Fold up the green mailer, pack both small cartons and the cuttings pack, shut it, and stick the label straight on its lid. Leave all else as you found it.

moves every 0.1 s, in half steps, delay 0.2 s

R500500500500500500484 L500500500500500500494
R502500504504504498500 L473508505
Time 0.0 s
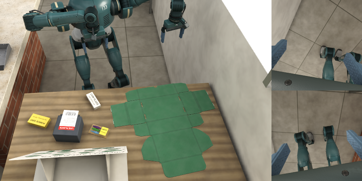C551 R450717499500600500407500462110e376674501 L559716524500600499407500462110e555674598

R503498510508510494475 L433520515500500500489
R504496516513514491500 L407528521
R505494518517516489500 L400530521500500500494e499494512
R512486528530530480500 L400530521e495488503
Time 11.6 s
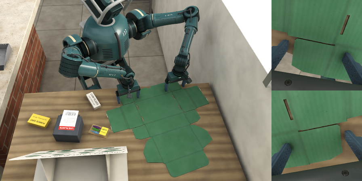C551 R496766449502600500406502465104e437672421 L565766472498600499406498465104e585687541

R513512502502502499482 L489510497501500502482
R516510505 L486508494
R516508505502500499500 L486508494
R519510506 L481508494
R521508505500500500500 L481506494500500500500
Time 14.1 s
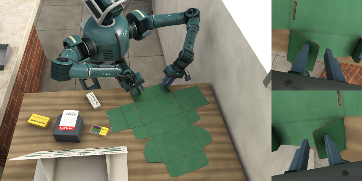C551 R515755455544589516417546469030e429676418 L547754466457589484417454469030e588695546

R511528503 L488526495
L496510500
hold
hold
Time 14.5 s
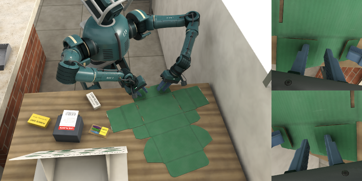C551 R518762457547587517419550470030e434678418 L543761464453587483419450470030e588696544

hold
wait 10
R491464496501500502500 L512464505502500499500
R474428489498500505500 L528428510503500494500
R451424480491500521500 L550422517508500480500
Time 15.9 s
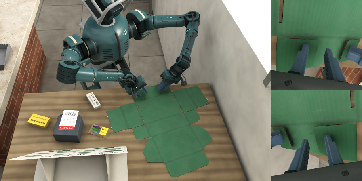C551 R518759456546587517418549470030e432677418 L544758465454587483419451470030e588695545

R436440473486500534510 L568440518512500467509e486448507
R444458453486500539500 L578458502514500461500e481448485
R460472433487500536521 L575470479513502464519e479460459
R488488421492500527500 L560490451509502475500e479478439
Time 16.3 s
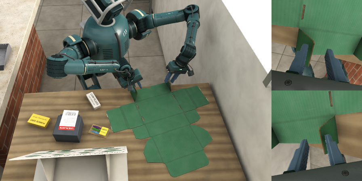C551 R506745450527596510410529467040e423670420 L558744467473596489410471467039e585685546

R511502418495500516519 L545504431506500486519e481496424
R522508416496500509500 L539510423504500491500e479504421
R524508415496500509519 L536510422503500492520e474506424
R522508416496500509500 L535508425502500490500
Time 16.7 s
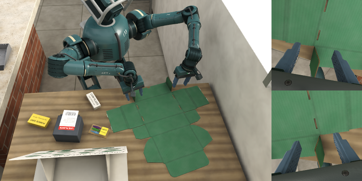C551 R506744432513599505407514466068e426672420 L569743454486599495407486466067e580683531

R522510416497500508519 L537508424502500490519
R524508415497500506500e537518497 L536510422502500490500
R523512418495500507514e540516499 L534514423503500492514
R518530432497500506500e538526496 L529532435503500492500
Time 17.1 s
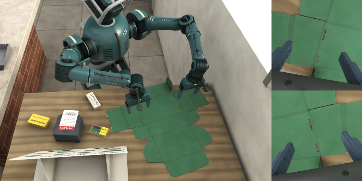C551 R511746413506600503406507466096e434677418 L577745437493600498406493466095e572687513

R512548446498500505500e533532494 L523548449501500493500
R508534471 L513534473
R504510491 L505512493
R500498500497500499500
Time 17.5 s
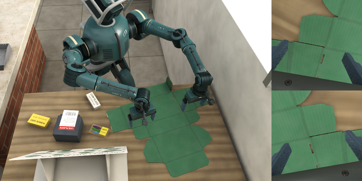C551 R514753401502600502406503465104e441682417 L582752426497600500406497466104e563696499

hold
R500500500
R500506500 L500504500
R500534500 L498532501
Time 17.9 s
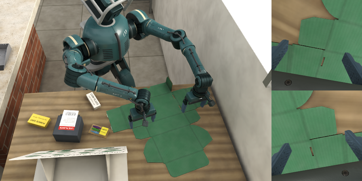C551 R514753401502600501406503465104e441682417 L582752426497600499406497466104e563696499

R497562499 L499562503
R496558497 L499560503
R499538498 L499538503
R500524500 L500524500
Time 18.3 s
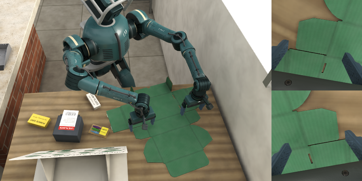C551 R514763401502600501406502465104e442687415 L582762427497600499406497466104e565701500

R501522502500500500491 L500522500500500500491
R506514503 L495514498
R512510505502500499482 L487508496500500500485e496496497
R514510506502500499500 L483508493e495496494
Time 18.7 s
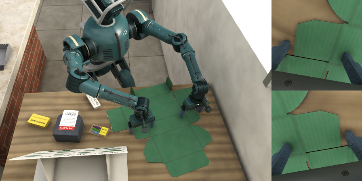C551 R514766401502600500406502465096e443689415 L582766427498600499406497465095e565702500

R520510508 L479510491e492498493
R521510509 L477510491
R521510509500500500500 L477508491501502502500
R521504509498500513507 L477504491504502491500
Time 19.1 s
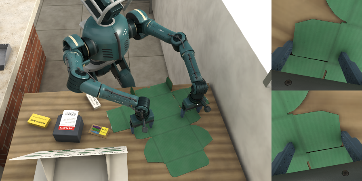C551 R514766401501600500406501466090e443689415 L582765427500600499406500465089e565701499

R521498509493500522500e561492527 L477496491509502482500
R523490509497500508500 L475488491503502494500
R523482510505500488500 L475482491498502513500
R524472512509500477500 L474474489494502523500
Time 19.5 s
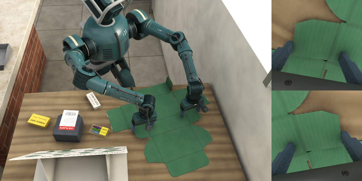C551 R515764401489599496407489466090e450687419 L582763427511599503407511465089e562698498

R527466513508498473500 L471470488491502525500
R527470513510498472500 L469474489492502527500
R527472513510500472490 L469476489492502527493
R532472513512500471500 L467476488491502530500
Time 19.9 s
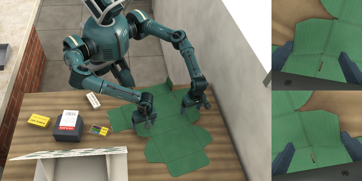C551 R516757402502600501406503466089e444685417 L580756426497600499406497465088e564697499

R535472515512498471479 L461476486489502531480
R541482517512498471500e480506492 L460488485492502529500
R541496519511500474479e486508494 L458500484494502528477
R538512516512500476500 L460512485493502526500
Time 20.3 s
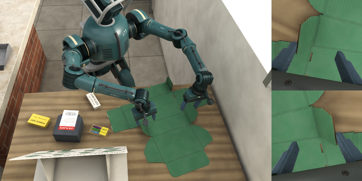C551 R521748403520598506408520466068e438684416 L575748424482598492408480466067e565696500

R535524515512498476477 L463524485493502526478
R529538512511498478500 L469536489493500526500
R523546510510500481491 L475546491494500523491
R523556510509500482500 L477552491494500523500
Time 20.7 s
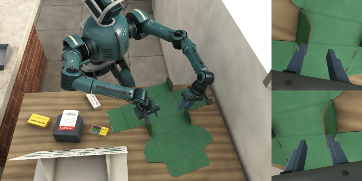C551 R529748406536592512414538468034e436687414 L567747422465593487413463469035e566699500

R532534513507500478500 L468534487492500520500e506528503
R526538511 L470536491495500512500e503522501
R522542507503500496500 L477542491e499518498
R513528502 L488528495
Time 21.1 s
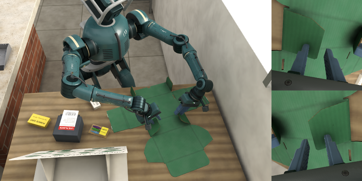C551 R534758409546587517418549470030e436695412 L561758419454587483418451470030e567706501

L495510498
hold
hold
hold
R503502501
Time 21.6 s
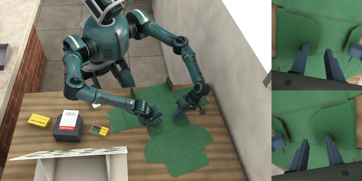C551 R536762409546587517418549470031e438697412 L560761419454587483418451470031e567708501

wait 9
R488466495498500501500 L511464503500500500500
R472430490497500506500 L527428508503500496500
R450422483492500520500e481442512 L550422519508500480500
R434440478488500533510e491438518 L567440528512500467508
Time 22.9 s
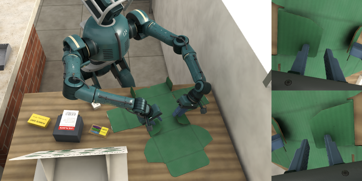C551 R533754408544588516417547469030e435693412 L563753420455588483418452470030e567704501

R425460483487500536500e489448517 L577458539514500461500
R422474493489500531521e478458514 L575470549513500464518
R423486504492500524500 L557486554509500475500
R429496510494500519518 L542498555506498486520e533472550
